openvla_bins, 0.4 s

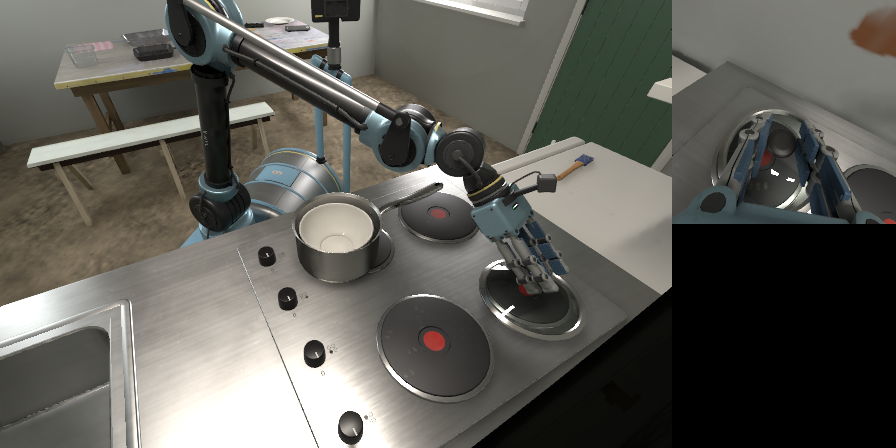R 356 84 571, 57 82 2, -69 49 -52, 40. Camera 532, -1 -74 -67

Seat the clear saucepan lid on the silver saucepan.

103 89 105 129 131 131 0
